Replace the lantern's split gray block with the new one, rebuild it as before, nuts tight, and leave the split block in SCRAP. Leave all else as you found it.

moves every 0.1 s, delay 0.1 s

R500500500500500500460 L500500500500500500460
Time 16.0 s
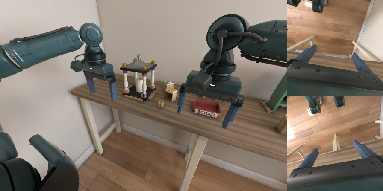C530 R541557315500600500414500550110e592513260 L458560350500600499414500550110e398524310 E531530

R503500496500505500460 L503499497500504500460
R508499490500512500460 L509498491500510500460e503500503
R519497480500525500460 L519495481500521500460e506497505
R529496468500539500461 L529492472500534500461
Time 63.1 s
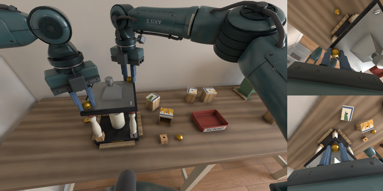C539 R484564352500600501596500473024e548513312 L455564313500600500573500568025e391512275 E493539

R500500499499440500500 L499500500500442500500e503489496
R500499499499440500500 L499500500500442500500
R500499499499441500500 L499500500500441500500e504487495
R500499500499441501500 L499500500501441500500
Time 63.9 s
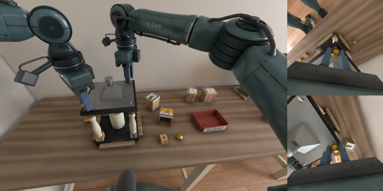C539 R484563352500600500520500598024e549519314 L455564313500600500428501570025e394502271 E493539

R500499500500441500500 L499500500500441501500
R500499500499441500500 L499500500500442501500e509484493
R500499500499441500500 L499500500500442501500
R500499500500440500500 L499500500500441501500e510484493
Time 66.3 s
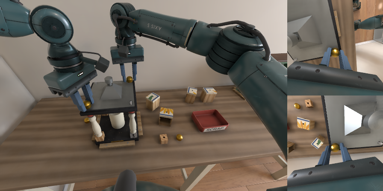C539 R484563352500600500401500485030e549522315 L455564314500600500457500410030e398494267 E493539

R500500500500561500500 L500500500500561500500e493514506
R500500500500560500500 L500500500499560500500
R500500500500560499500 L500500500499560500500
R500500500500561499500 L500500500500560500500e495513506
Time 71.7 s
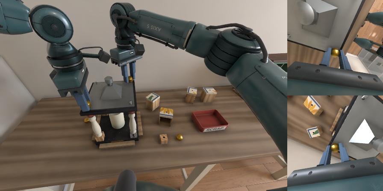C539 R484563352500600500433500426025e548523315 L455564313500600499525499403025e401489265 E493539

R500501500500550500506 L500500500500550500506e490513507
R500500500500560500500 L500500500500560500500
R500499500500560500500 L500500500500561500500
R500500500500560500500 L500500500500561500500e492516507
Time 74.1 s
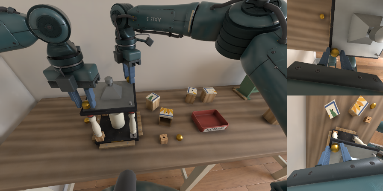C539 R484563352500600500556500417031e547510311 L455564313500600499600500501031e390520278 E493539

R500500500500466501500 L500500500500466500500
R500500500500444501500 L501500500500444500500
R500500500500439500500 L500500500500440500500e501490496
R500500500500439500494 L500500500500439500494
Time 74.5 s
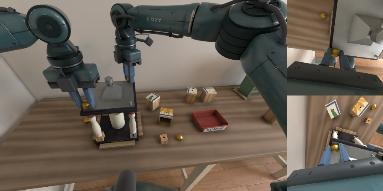C539 R484563352500600500559500419025e548511311 L454564313500600499600500504025e390519278 E493539

R500500500500440500500 L500500500500439500500
R500500500500439500500 L500500500500439500500e502488496
R500500500499439500500 L500500500500440501500
R500500500499440500500 L500500500500440501500
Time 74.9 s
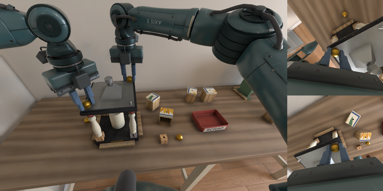C539 R484563352500600501600500507025e548515312 L455564313500600499549500587025e390514276 E493539

R500500500500440501500 L500500500500440500500e503489496
R500500500500439501500 L500500500500439500500
R500500500499439501500 L500500500500439500500e503488495
R500500500499440500500 L500500500500439500500
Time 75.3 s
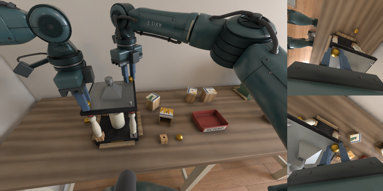C539 R484563352500600501566499575025e549517314 L455564314500600499474501597025e391510274 E493539

R500500500500440500500 L500500500501440500500e503488495
R500500500500439500500 L500500500501440500500
R500500500500440500500 L500500500500440500500e505486494
R500500500499440501500 L500500500500439500500
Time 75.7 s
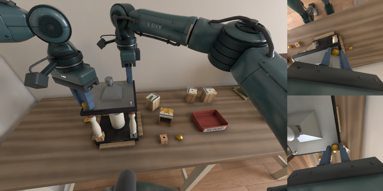C539 R484563352500600501471500596025e549520314 L455564314500600500404500529025e393505272 E493539

R500500500499439500500 L500500500500439500500
R500500500500439500500 L500500500500439500500e507485494
R500500500500440500500 L500500500500440500500
R500500500500440500500 L500500500500440500500e509484493
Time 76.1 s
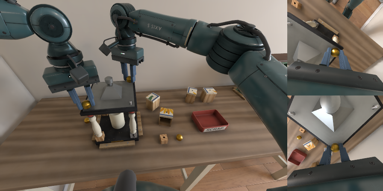C539 R484563352500600500407500537025e549522315 L455564314500600500418500443025e395499270 E493539

R500500500499439500500 L500500500500439500500
R500500500499439500500 L500500500500439500500
R500499500500443501500 L500500500500444501500e512484492
R500500500500464501500 L500500500500465501500
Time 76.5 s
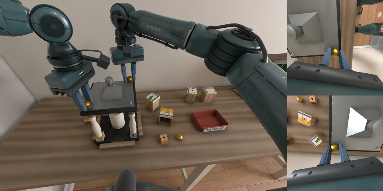C539 R484563352501600500413501451025e548523315 L455564314500600500493500400025e399493267 E493539

R500500500500487500500 L500500500500487500500
hold
hold
R500500500500525500510e501495499 L500500500500525500510
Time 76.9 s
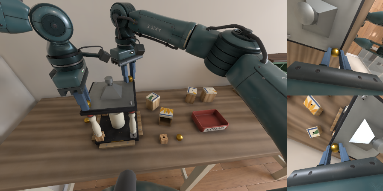C539 R484563352500600500433500426025e548523315 L455563313500600499524499403025e401489265 E493539

R500500500500550500506 L500500500500550500506
R500499500500560500500 L500500500500560500500e489516508
R500500500500560500500 L500501500500560500500
R501500500500560500500 L500500500500560500500e492515507
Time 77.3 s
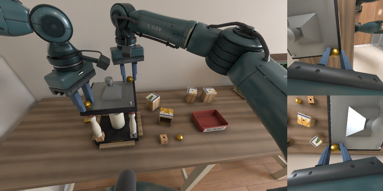C539 R484563352500600500403500475031e549522315 L455564313500600500467500406031e398494267 E493539

R500500500500560500500 L500500500500560500500
R500500500500560500500 L500500500500560500500e494514506
R500500500500561500500 L500500500499560500500
R500500500500561499500 L500500500499561500500e496512506
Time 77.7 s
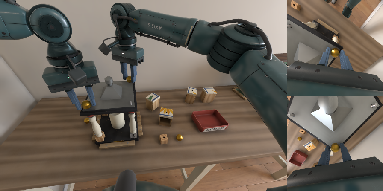C539 R484563352500600500420500560031e549521315 L455564313500600500406500466031e394501270 E493539

R500500500500560500500 L500500501500560500500
R500500500500560500500 L500500500500560500500
R500500500500560500500 L500500500500560500500e497512505
R500500500500561500500 L500501500500561500500
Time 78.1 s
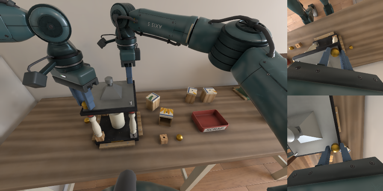C539 R484563352500600500496500600031e549519314 L455564314500600500415500552031e392507273 E493539

R500500499500561500500e500492497 L500500500500561500500e498510505
R500500500500560499500 L501500500500560500500
R500500500500560499500 L500500500500560500500e499509504
R500500500500561500500 L500500500500561500500
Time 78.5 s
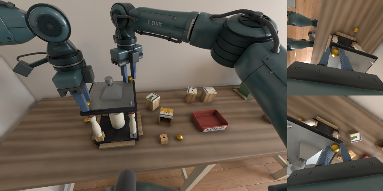C539 R484563352500600500568500573031e548516313 L455564314500600500477500597031e391511275 E493539

R500500500500560500500 L500500500500560500500
R500500500500560500500 L500500500500560500500e499509504
R500500500500560499500 L500500500500560500500
R500500500500561499500 L500500500500561500500e500508504
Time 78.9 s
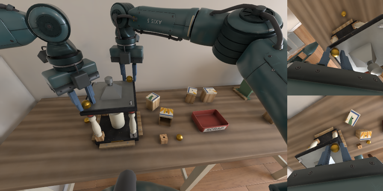C539 R484563352500600500600500492031e548514312 L455564314500600500562500579031e390516276 E493539

R500500500500561500500 L500501500500561500500
R500500500500560500500 L500500500500560500500e500508503
R500500500500552499489 L500500499500552500489
R500500500500511500500 L501500500500511500500
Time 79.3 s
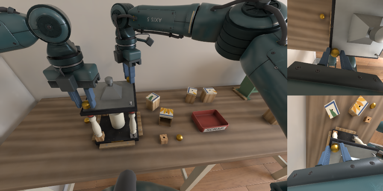C539 R484563352500600500547500412031e548511311 L454564313500600499599500490031e390520278 E493539

R500499500500466500500 L500500500500466500500e500494498
R500500500500444500500 L500500500500444500500
R500500500500439500500 L500500500501439500500e501489496
R500500500500440501494 L500500500500439500494
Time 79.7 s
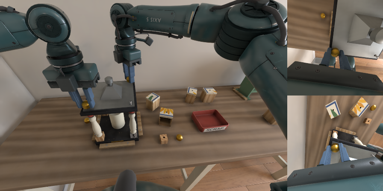C539 R484563352500600500568500426025e548512311 L455564313500600499599500515025e390519278 E493539

R500500500500440501500 L500500500500440500500e502489496
R500500500500439500500 L500500500500440500500
R500500500500439500500 L500500500500439500500
R500500500499440501500 L500500500500439500500e502489496
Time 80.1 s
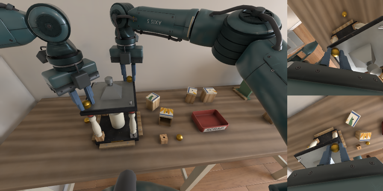C539 R484563352501600501600499507025e548515313 L455564313500600500550500587025e390514276 E493539

R500500500499440501500 L500500500500440500500
R500500500500439500500 L500500500500440500500e503488495
R500500500500439501500e501502501 L500500500500440500500
R500500500499440501500 L500500500500439500500
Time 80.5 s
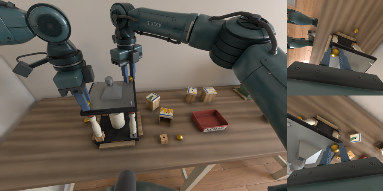C539 R484563352501600500556499583025e549518314 L455563313500600500463500593025e391510274 E493539

R500499500500440500500 L500500500500439500500
R500499500500439500500 L500500500500439500500e504487495
R500499500499439500500 L500500500500440500500
R500499500500440500500 L500500500500440500500e506486494
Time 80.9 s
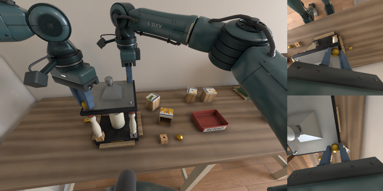C539 R484563352500600500471500596025e549519314 L455564314500600500404500529025e393505272 E493539

R500499500500440500500 L500500500500439500500
R500499500499439500500 L500500500500439501500e507485494
R500499500499439500500 L500500500500440500500
R500499500500440500500 L500500500500440500500e508484493
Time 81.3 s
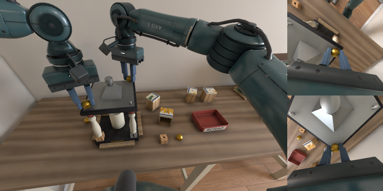C539 R484563352500600500407500537025e549521315 L455563314500600500418500443025e395499270 E493539

R500499500500440500500 L500500500500440500500
R500499500499439500500 L500500500501439501500
R500499500500443500500 L500500500500443501500e511484492
R500499500500465501500 L500500500500465500500
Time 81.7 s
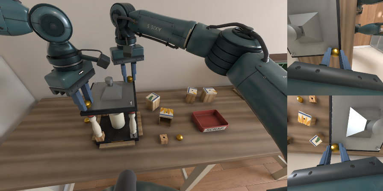C539 R484563352501600500413501451025e548523315 L455564313500600500493500400025e399493267 E493539

R500499500500487500500 L500500500501487500500
hold
hold
hold
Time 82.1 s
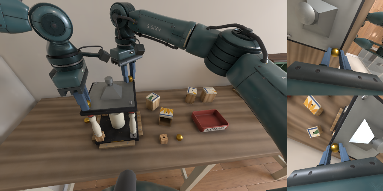C539 R484563352500600500433501426025e548523315 L455563313500600500525500403025e401490265 E493539

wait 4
R500498500500525500510 L500500500500525500510
R500498500500550500506 L500500500500550500506e491513507
R500499500500560500500 L499501500500560500500
R501501500500561500500 L500501500500561500500
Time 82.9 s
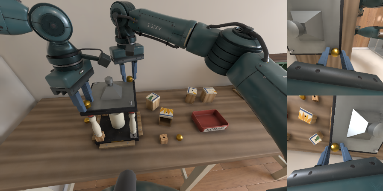C539 R484562352500600500407500464031e548523315 L455563313500600500478500402031e399493267 E493539

R501501500500561500500 L500500500500561500500e492515507
R500500500500560500500 L500500500500560500500
R500500499500560500500 L500500500500560500500e495513506
R500501500500561500500e499494499 L500500501500561500500
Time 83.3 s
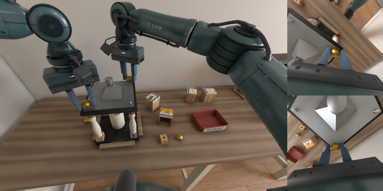C539 R484562352500600500413500550031e549521315 L455564313500600500410500456031e395500270 E493539

R500500500500561500500 L500500500500561500500
R500499500500560500500 L500500500500560500500e497512506
R499500500500560500500 L500500500500560501500
R500500500500560499500 L500500500500560501500
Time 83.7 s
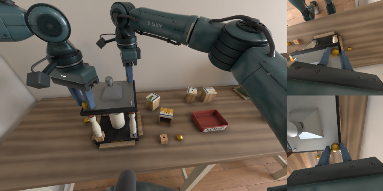C539 R484562352500600500485500599031e549519314 L455564314500600500410500543031e392505272 E493539

R500500500500561500500 L500501500499561500500e498511505
R500500500500561500500 L500500500499560500500
R501500500500560500500 L501499500500560500500
R500500500500560500500e499491497 L500500500500560500500e498510504
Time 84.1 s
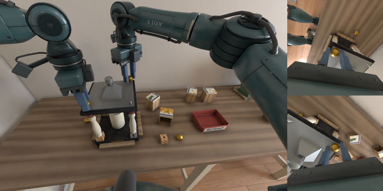C539 R484562352500600500568500573031e549517313 L455563314500600499477501597031e391510274 E493539

R500500500500561499500 L500501500500561500500
R500500500500561499500 L500500499500561500500e499509504
R500500500500560500500 L500500500500560500500
R500500500500560500500 L500500500500560500500e499509504
